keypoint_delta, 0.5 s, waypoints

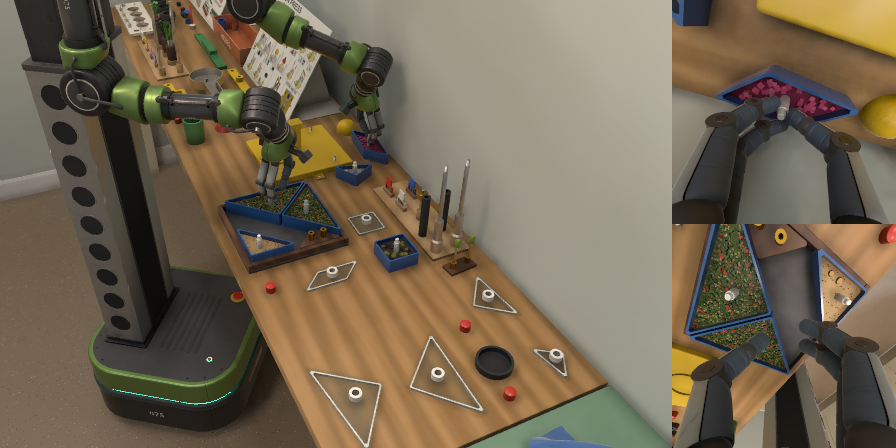R -131 847 1193, -8 100 -4, -47 -7 -88, 31, tips 0 -24 146, 12 24 147, -12 23 146. L 98 921 1553, 17 99 -1, -56 10 82, 0, tips 0 9 145, 12 -12 147, -12 -2 144. Base. Camera 1774, 0 62 78, 100 0 0

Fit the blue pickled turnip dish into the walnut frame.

R548469358530501491488502516t500500500i500500500m500500501 L500465500t500490496i500512495m500503498 B500500500
